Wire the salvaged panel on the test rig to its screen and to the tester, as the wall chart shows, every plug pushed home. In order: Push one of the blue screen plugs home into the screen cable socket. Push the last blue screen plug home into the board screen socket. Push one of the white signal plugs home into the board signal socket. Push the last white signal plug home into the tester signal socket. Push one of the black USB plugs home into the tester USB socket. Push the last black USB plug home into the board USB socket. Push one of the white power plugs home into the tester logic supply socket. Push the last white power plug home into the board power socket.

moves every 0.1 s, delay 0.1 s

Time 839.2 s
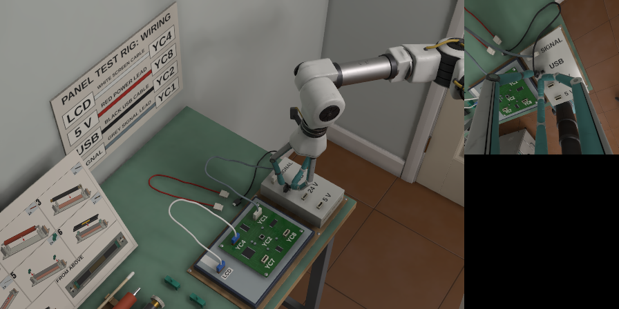C551 R533840497486599499598514485012t500473700i505503699m495501698e625775533

R498508498
R498505499
R497503499
R497501499
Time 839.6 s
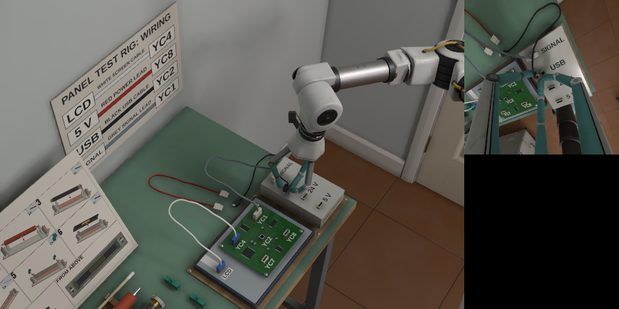C551 R533842497486599499598514485012t500473700i505503699m495501698e624776532

R496500499
R497499499
R497498499
hold
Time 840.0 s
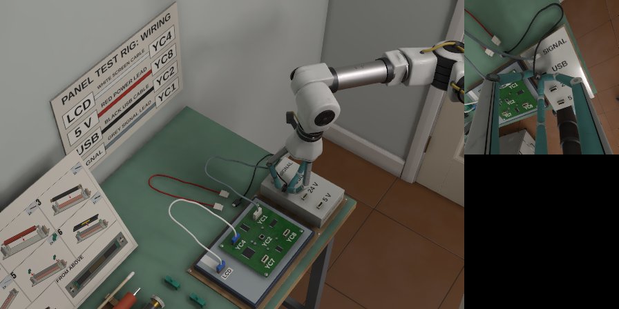C551 R531842497486599499598514485012t500473700i505503699m495501698e623776532

hold
R500499499
hold
hold
hold
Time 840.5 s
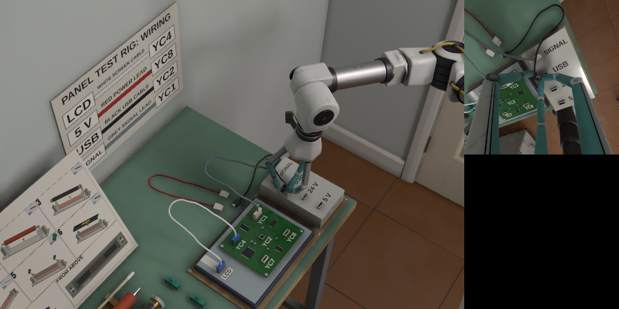C551 R531842497486599499598514485012t500473700i505503699m495501698e623776532

hold
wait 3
R501499498500502503500
R502499498500503506500
R503500497500505510500
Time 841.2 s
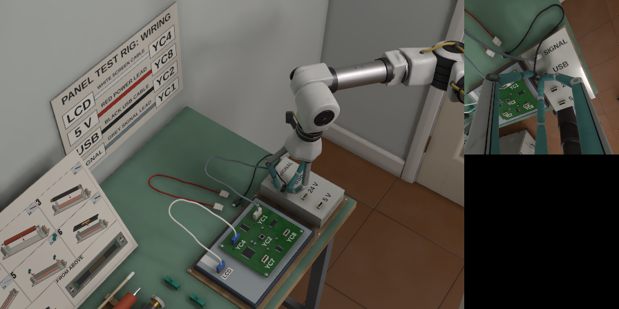C551 R531843497484599500597516484012t500473700i505503699m495501698e624776532

R503500497500506512500
R502500497500505510500
R500500497
hold
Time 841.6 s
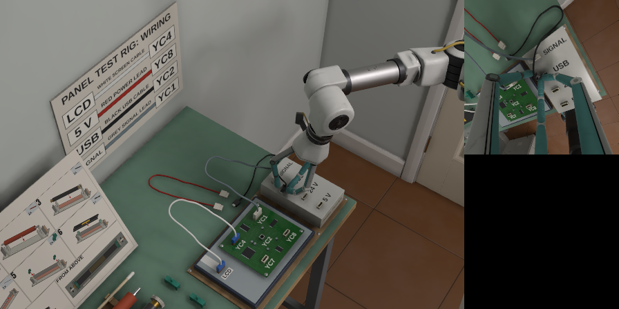C551 R531843497473596501594526479012t500473700i505503699m495501698e631776533

hold
hold
hold
hold
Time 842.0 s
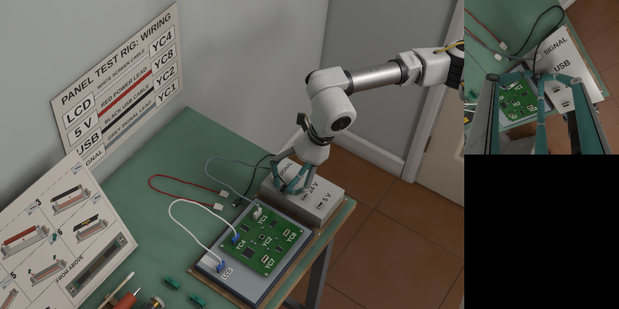C551 R531843497473596501594527478012t500473700i505503699m495501698e631776533

R500499498
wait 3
R500499498
R499499498
hold
hold
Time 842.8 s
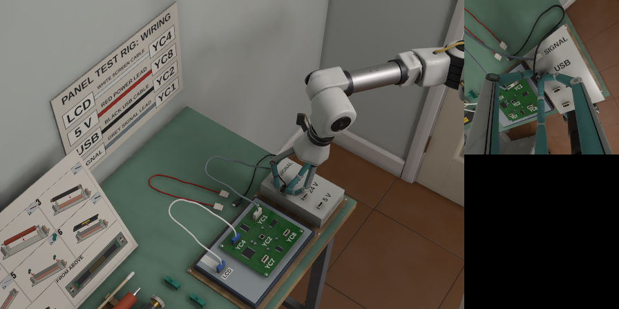C551 R530843497473596501594527479012t500473700i505503699m495501698e631776533

hold
Rt500502500
Rt500514500
Rt500513500
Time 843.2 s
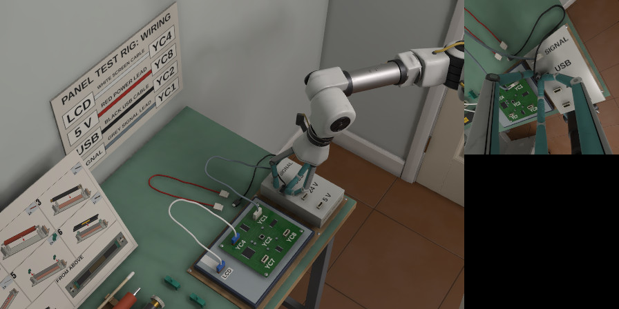C551 R530843497473596501594527479012t500475700i505503699m495501698e631776533

hold
Rt500509499
Rt500512498m504499498
Rt500515497m506498498
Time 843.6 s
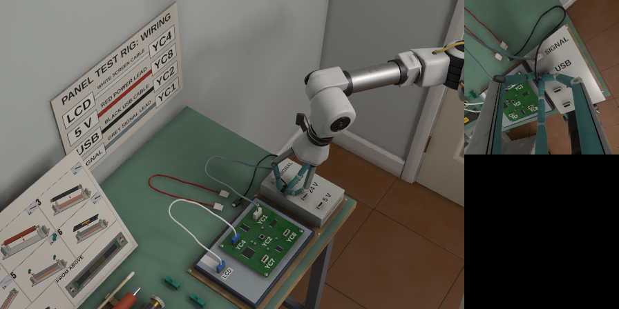C551 R530843497472596501594527479006t500484701i505504699m495503699e631776533

Rt500516495i497496498m508495496
Ri495492497m509492496
Rt500514493i492488495m510488494
Rt500513493i489484493m510484494
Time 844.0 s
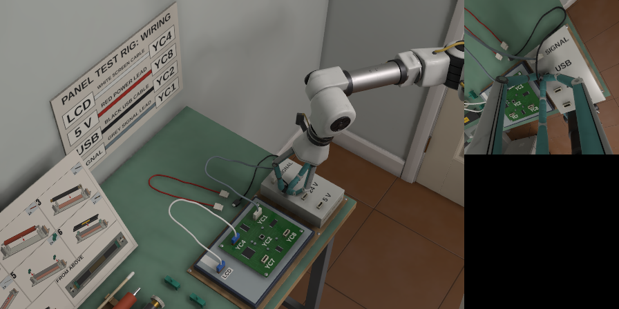C551 R530843497472596501594527479006t500488700i506506699m497506698e631776533

R501500499
hold
hold
Rt500506501i495500499m500499500
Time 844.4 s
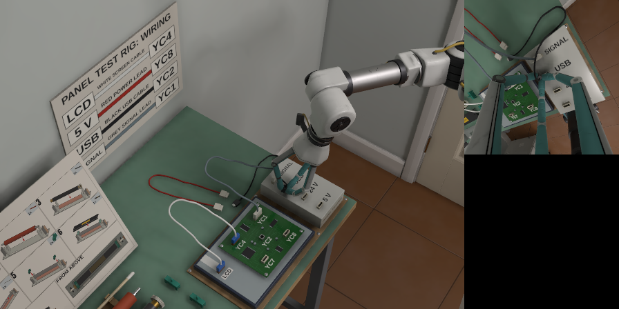C551 R530843497473596501594527479004t500484699i506502698m497502698e631776533

Rt500510501i493500499
Rt500513501i490499498
Rt500518498i495498499m503497499
Rt500520494i497497498m505494497
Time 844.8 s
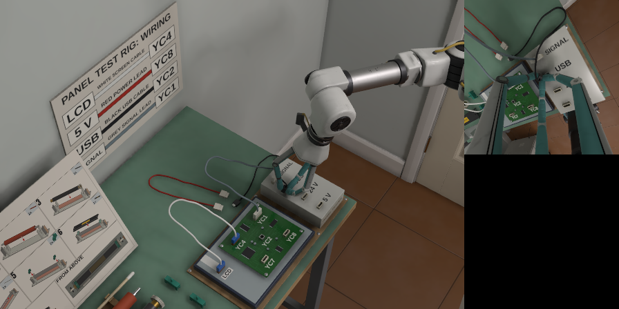C551 R530843497472596501594527479006t500487703i504505699m494505699e631776533

Rt500519491i498495498m508490495
hold
hold
Rt500500499i497493498m502494499
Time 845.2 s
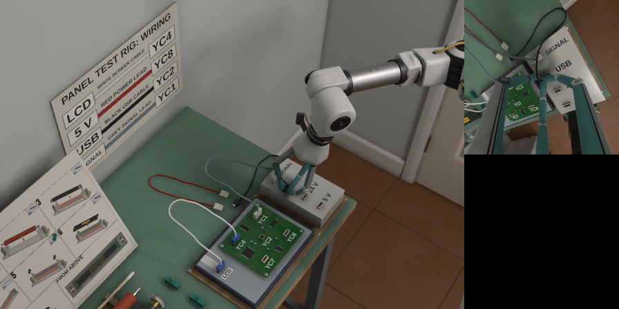C551 R530843497472596501594527479006t500489700i505507699m496507699e631776533

Rt500499498i494488496m503489498
Ri492484494m504485497
Rt500506496i490484493m506485496
Rt500514495i489487493m507489495
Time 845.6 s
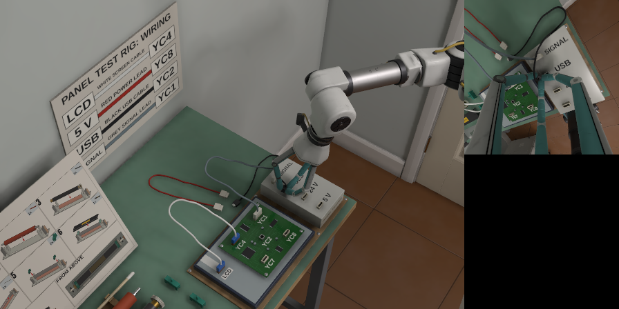C551 R530843497473596501594527479007t500481701i505499698m495499698e631776533

Rt500524493i488492494m509494495
hold
R500497498
R500496498t500507499i499501500m503502499
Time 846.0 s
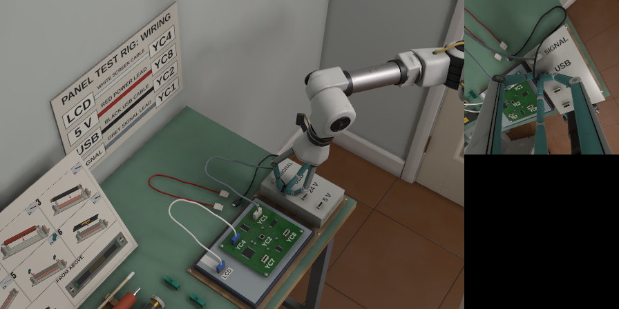C551 R530843497473596501594527479004t500484700i503501698m495501698e631776533

R501494498t500511499m505502500
R501492499501501499500t500515498i498500500m508502499
R501492499502505496500t500518496i496496499m507498498
R500492499504509492500t500517494i493491497m508492496
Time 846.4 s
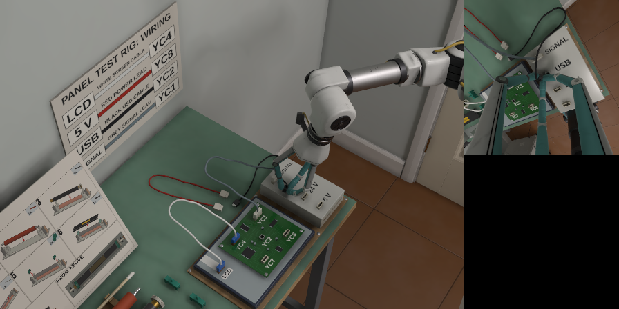C551 R531842497473596501594527478006t500489701i506507699m496507699e630776533

R500493499506512488500t500515493i490485495m507486495
R500493500507514486500
R501494500507517486500
R501495500506518487500
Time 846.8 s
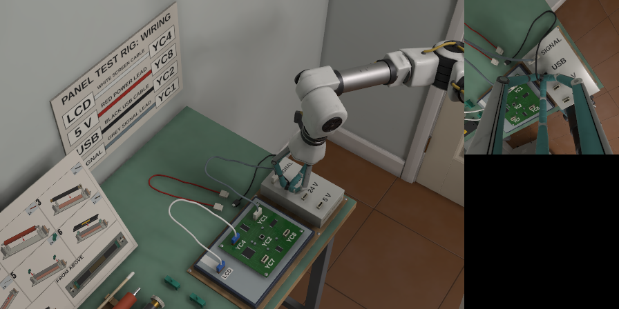C551 R531840498485599509593517468005t500488700i505505700m496506699e619776531

R502497500505520489500
R502499500504521492500
R503500499503519494500
R503500499503516496500
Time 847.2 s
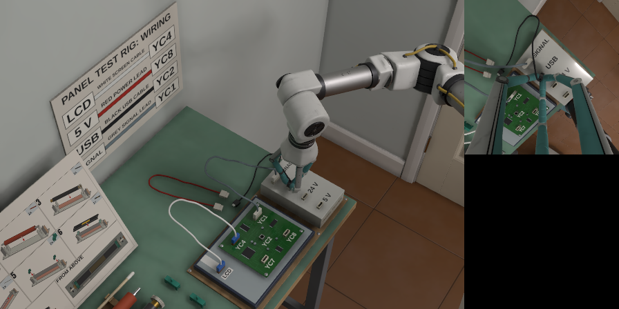C551 R533840498500599515586508449005t500488700i505505700m496505699e610776529

hold
hold
hold
R500499498500501500500
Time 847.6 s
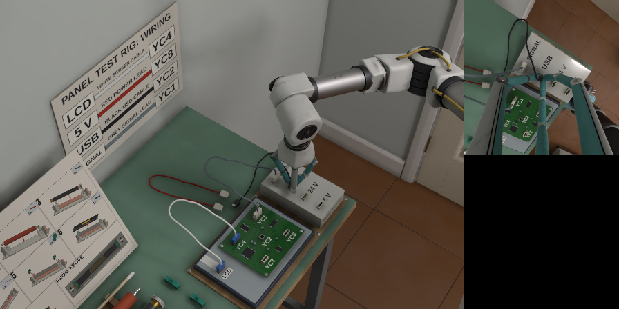C551 R533840499504598517580507440005t500488700i505505700m496505699e608777529

hold
hold
R500499498503502501500
R500499498505503501500e497496500
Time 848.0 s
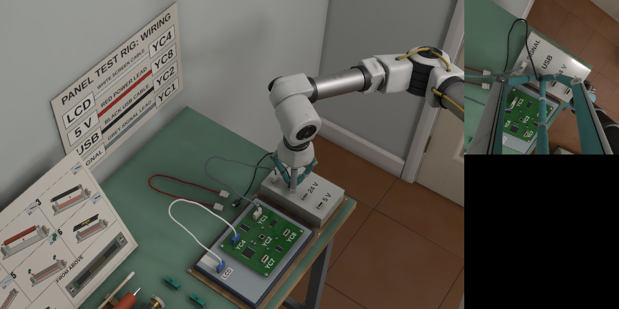C551 R533840498504598517579507439005t500488700i505505700m496505699e608777528

R500500498506503502500
R500500498506502501500e496491501
R501500498
Re499490502
